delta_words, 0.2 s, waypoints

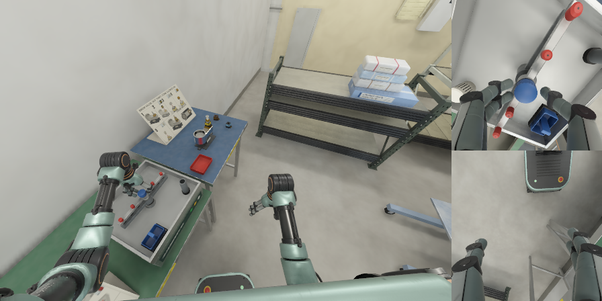R 191 707 277, 0 100 0, -100 0 -7, 126, tips 0 -75 146, 12 74 147, -12 74 147. L -398 672 347, 1 100 -1, 100 0 5, 44, tips 0 31 145, 12 -30 147, -12 -30 147. Base. Camera 1661, 0 74 68, 100 0 0

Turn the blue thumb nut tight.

R right 0 L left 1 tipaway 0 close 23t500488500i500512500m500513500 B500500500
